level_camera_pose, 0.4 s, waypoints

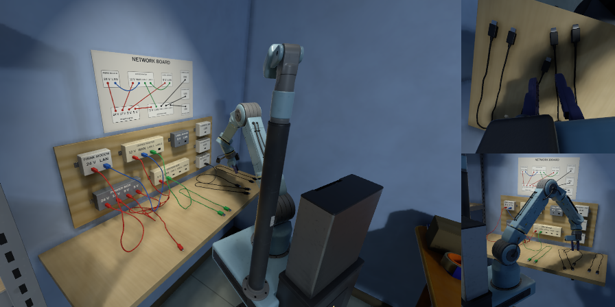R 68 539 1145, 42 91 -4, -10 0 -100, 25. Base. Camera 1496, 2 36 93, 100 -6 0
R517635536542591496490500400025 B500500500

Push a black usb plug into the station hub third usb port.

R520644536535591477445500416025
